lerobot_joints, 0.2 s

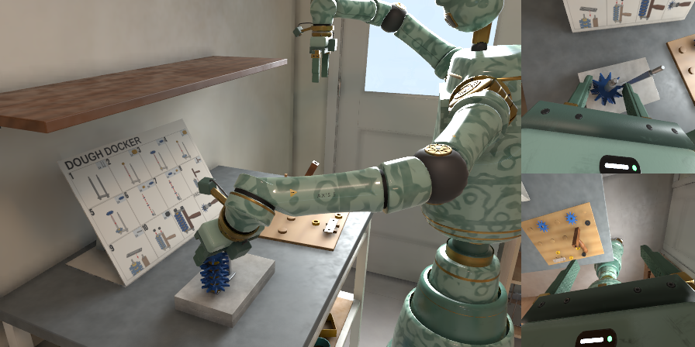R joints 134 23 -107 80 -95 116 -165, 495 -120 361, 0 0 -100, 0 -100 0, 110. L joints 56 77 -51 60 137 -72 139, 521 596 117, 55 -33 -77, -51 -86 -1, 55. Torso joints 339. Base. Camera 179 1216 552, 34 -87 -36, -93 -36 -1
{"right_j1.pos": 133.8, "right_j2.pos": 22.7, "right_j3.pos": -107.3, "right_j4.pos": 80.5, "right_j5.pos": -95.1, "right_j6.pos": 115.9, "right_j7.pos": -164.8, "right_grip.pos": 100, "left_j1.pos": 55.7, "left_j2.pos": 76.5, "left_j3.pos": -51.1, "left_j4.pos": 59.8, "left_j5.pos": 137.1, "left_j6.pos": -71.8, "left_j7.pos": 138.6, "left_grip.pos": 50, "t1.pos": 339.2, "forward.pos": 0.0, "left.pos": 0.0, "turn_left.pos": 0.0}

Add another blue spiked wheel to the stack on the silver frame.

{"right_j1.pos": 133.8, "right_j2.pos": 22.7, "right_j3.pos": -107.3, "right_j4.pos": 80.4, "right_j5.pos": -95.1, "right_j6.pos": 115.9, "right_j7.pos": -164.9, "right_grip.pos": 100, "left_j1.pos": 55.8, "left_j2.pos": 76.3, "left_j3.pos": -51.1, "left_j4.pos": 59.4, "left_j5.pos": 137.1, "left_j6.pos": -72.1, "left_j7.pos": 138.6, "left_grip.pos": 63, "t1.pos": 339.2, "forward.pos": -0.1, "left.pos": 0.0, "turn_left.pos": 0.0}
